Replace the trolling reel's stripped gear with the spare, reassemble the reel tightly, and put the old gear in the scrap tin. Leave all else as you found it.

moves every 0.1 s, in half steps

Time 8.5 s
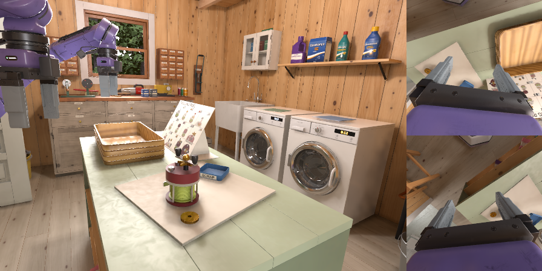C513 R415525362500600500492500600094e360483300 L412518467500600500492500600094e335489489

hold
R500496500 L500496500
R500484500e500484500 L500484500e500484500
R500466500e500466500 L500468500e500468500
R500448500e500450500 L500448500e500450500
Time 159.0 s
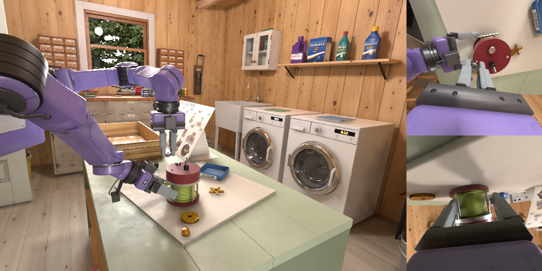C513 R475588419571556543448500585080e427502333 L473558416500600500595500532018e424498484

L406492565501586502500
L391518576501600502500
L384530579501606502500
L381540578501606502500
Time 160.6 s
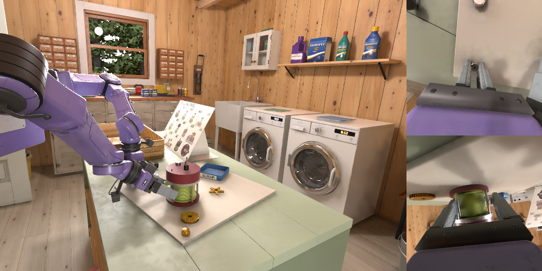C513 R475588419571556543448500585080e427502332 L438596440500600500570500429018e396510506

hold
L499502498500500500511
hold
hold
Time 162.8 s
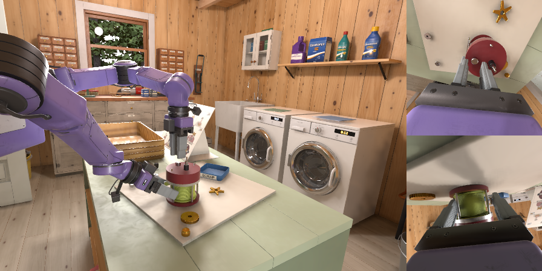C513 R475588419571556543448500585080e427502333 L480562427499600500564500423029e422497486

hold
hold
L500518500
L500534500
L500544500
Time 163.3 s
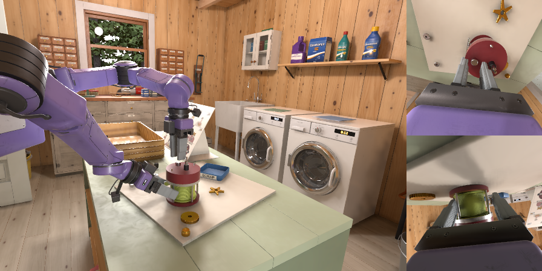C513 R475588419571556543448500585080e427502333 L480565427500600500564500423029e422498486

L500538500
L500526500
hold
hold
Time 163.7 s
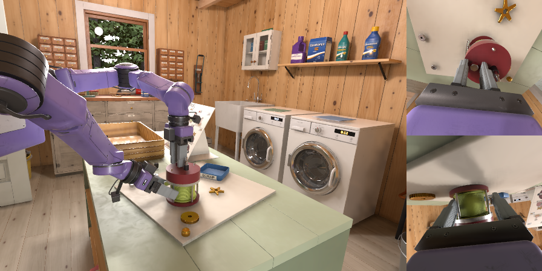C513 R475588419571556543448500585080e427502333 L480570427500600500564500423029e423499486

hold
L500500500500500500471
hold
hold
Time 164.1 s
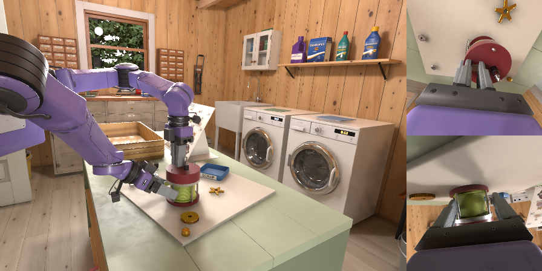C513 R475588419571556543448500585080e427502333 L480570427500600500564500423017e423499486

hold
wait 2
L500474500
L500448500
L500418500
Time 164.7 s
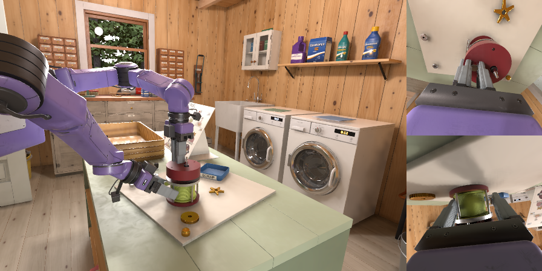C513 R475588419571556543448500585080e427502332 L480567427500600500564500423017e423498486

L499404498
L499398498
L499400503
L495420519500502500500
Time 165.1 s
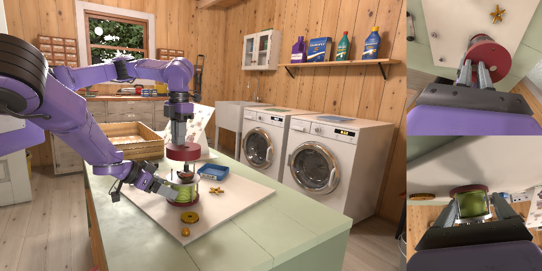C513 R475588419571556543448500585080e427502333 L480550427500600500564500423017e421492486

L492450543500504500500
L490502572500506500500
L486548593500506500500
L483580606500506500500
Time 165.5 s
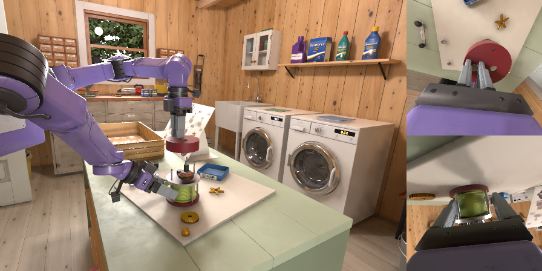C513 R475588419571556543448500585080e427502333 L479548436500600500562500421017e416492491

L481592611500508500500
L479596612500508500500
L480598609500508500500
L482608598
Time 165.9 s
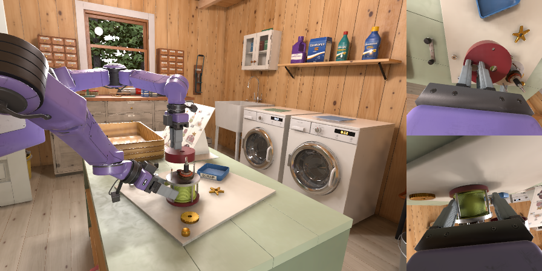C513 R475588419571556543448500585080e427502332 L475565456500600499558500419017e406499500

L486616578502504499500
L489616551
L495606524502502499500
L497584508
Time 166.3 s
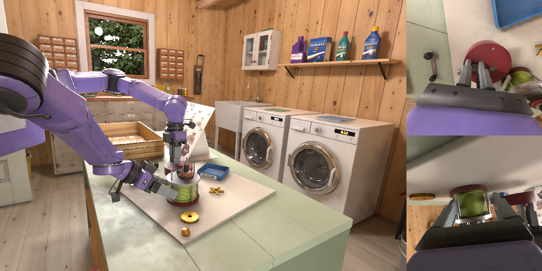C513 R475588419571556543448500585080e427502332 L474584464500600500557500418017e403505503

L498558501
L500532500
hold
hold
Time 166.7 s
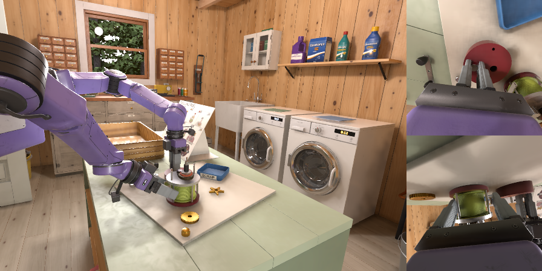C513 R475588419571556543448500585080e427502332 L474589464500600500557500418017e404506502

L499502498
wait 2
L500502500498500501512
hold
L500502500
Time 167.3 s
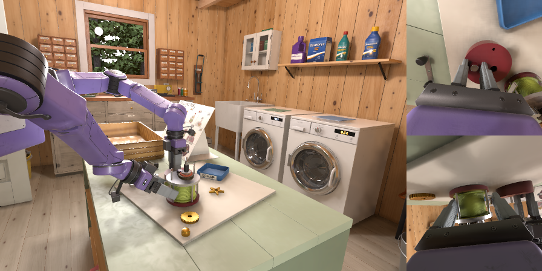C513 R475588419571556543448500585080e427502333 L474589464500600500557500418028e404506502

L500500500500500500500
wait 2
L501472497
L502444490e493492503
L511414460e508484494
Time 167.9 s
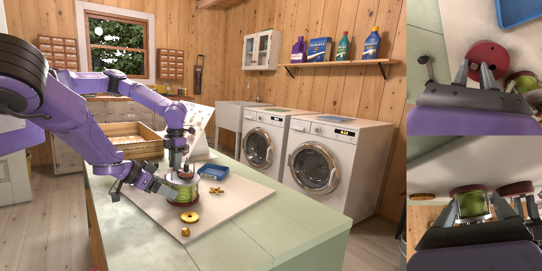C513 R475588419571556543448500585080e427502332 L474586464500600500557500418029e404506502

L521404428
L530404395
L536412377
L538416368
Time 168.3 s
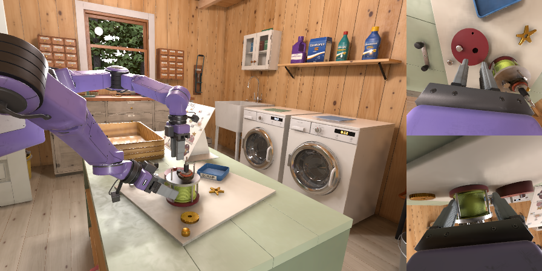C513 R475588419571556543448500585080e427502333 L478571450500600500557500418029e410501498

L537418366
L537418366
L536424368
L530452389
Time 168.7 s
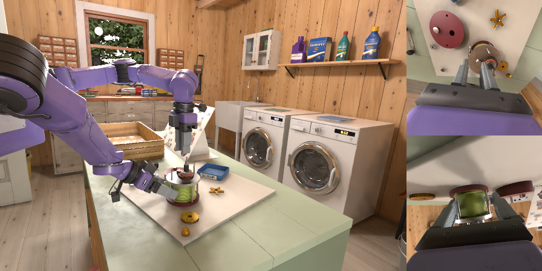C513 R475588419571556543448500585080e427502333 L484558429500600500557501418029e423494485

L523484413
L512504449
hold
hold
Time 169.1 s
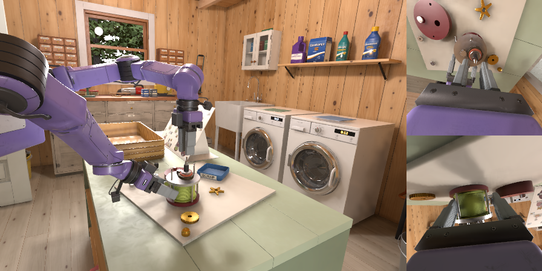C513 R475588419571556543448500585080e427502333 L487556418499600500557501418029e428493477

hold
hold
L502520499
L502540499
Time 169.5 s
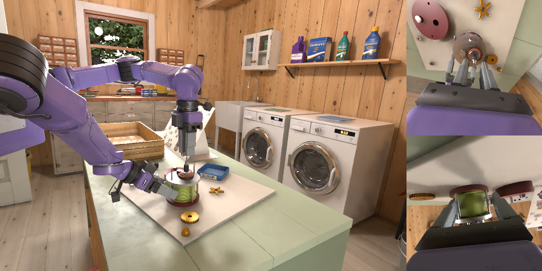C513 R475588419571556543448500585080e427502333 L487558418500600500557500418029e428493477

L500558500
L500562500
L500554500
L500542500
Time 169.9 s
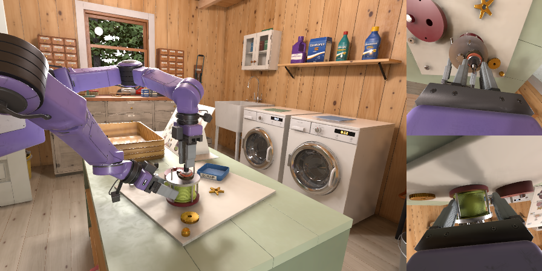C513 R475588419571556543448500585080e427502333 L488567418500600500557500418029e430497477

L500526500
hold
hold
hold
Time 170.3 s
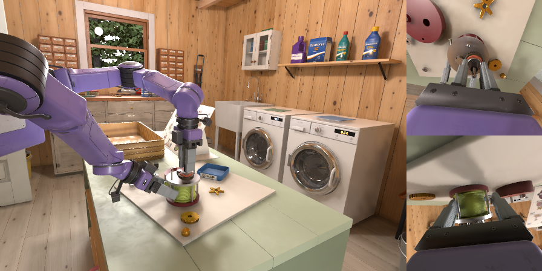C513 R475588419571556543448500585080e427502333 L488569418500600500557500418029e430499477

L498500501500500500471
hold
hold
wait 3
L499474498
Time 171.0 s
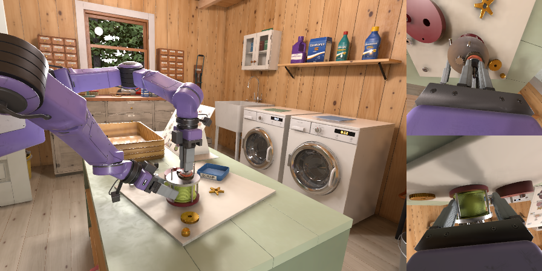C513 R475588419571556543448500585080e427502333 L487570418500600500557500418015e430499477

L499446498
L499418498
L500406500
L501402506500500500500
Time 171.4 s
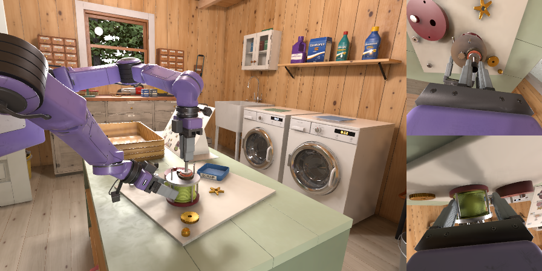C513 R475588419571556543448500585080e427502333 L487559418500600500557500418015e429494477

L501410517
L500454550
L501504582
L500550609
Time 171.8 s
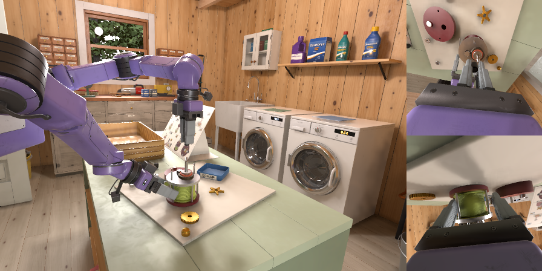C513 R475588419570556543448500585080e427502333 L488550424500600500557500418015e425490480

L501572622
L500582624
L500584624
L500584624
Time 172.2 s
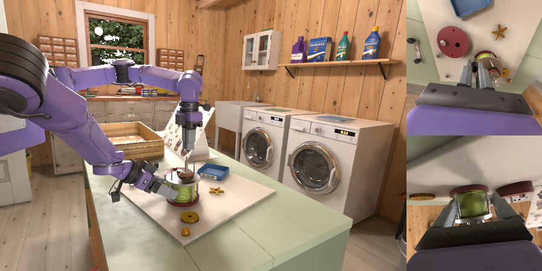C513 R475588419570556543448500585080e427502332 L488562444500600499557500418015e418496490

L500584624e462542543
L501582626e462540538
L499584627e468538532
L498582625e470534526
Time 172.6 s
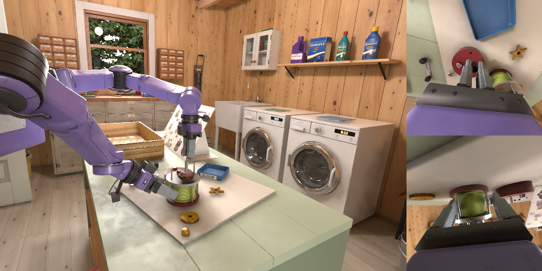C513 R475588419570556543448500585080e427502332 L488575464500600499557500418015e412502496

L498584621e477536521
L500582600e486534513
L500580574e497530503
L499568542e503520497
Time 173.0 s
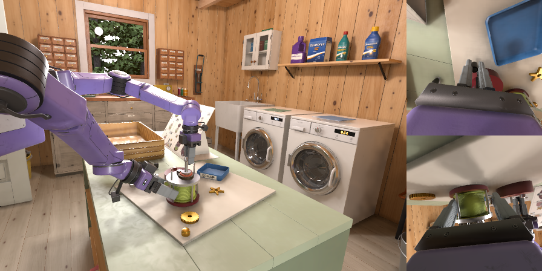C513 R475588419570556543448500585080e427502332 L487589481499600499557500418015e410508499

L499552518
L500530504
hold
hold
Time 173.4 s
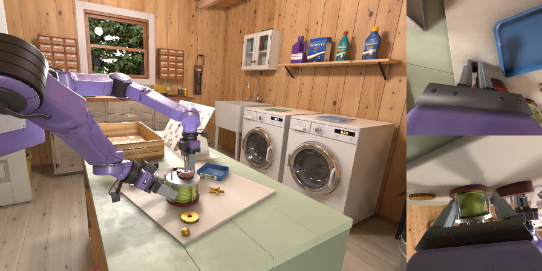C513 R475588419570556543448500585080e427502332 L487595483500600500557500418015e411509498

hold
L500502500500500500512
hold
hold
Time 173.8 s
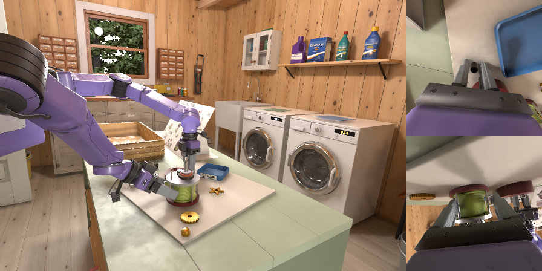C513 R475588419570556543448500585080e427502332 L487596483500600500557500418027e411510498

hold
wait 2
L500472500
L500444496
L499406483
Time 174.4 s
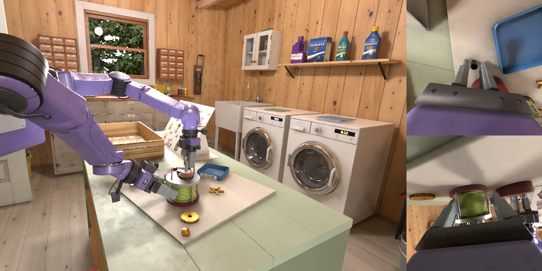C513 R475588419570556543448500585080e427502332 L487591483500600500557500418027e410509499

L499384463
L499382433
L499394404
L499416378
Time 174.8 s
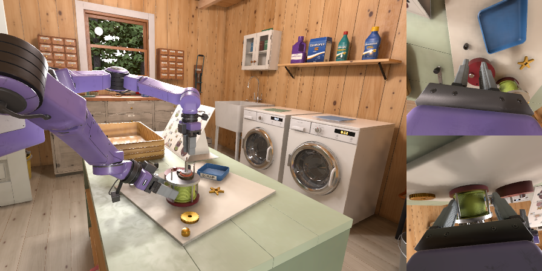C513 R475588419570556543448500585080e427502332 L487573472501600500557499418027e409503499

L499432363501500502515
L500442356
L499444354
L498446352
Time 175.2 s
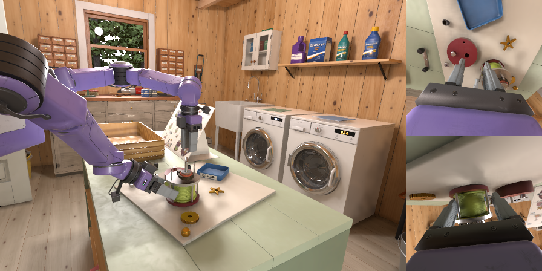C513 R475588419571556543448500585080e427502333 L488563450500600501557500418042e415498493

L497446353
L499446354e554480435
L498452361e551480432
L499478383
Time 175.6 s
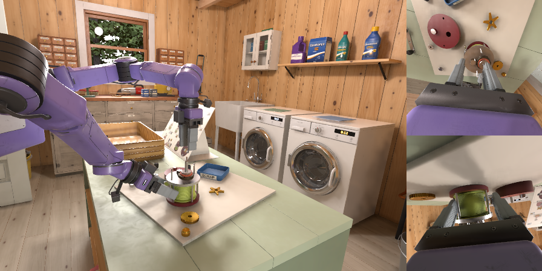C513 R475588419571556543448500585080e427502333 L488556429500600501557500418042e424494483

L498504411
L499516448
hold
hold
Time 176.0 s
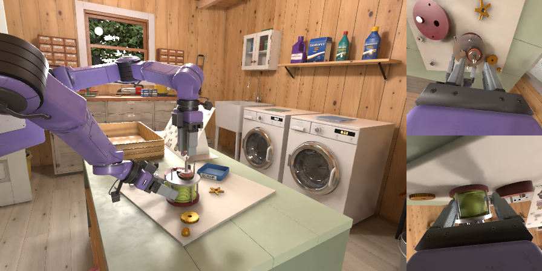C513 R475588419571556543448500585080e427502333 L488556418500600500557500418042e428493477

hold
hold
L500524500
L500548500
L498572501
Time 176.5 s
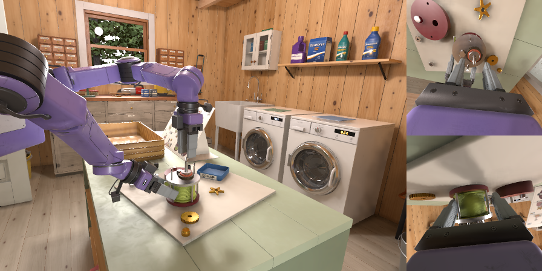C513 R475588419571556543448500585080e427502333 L488559418500600500557500418042e429495477

L499578498
L497568499
L499552498
L500530500
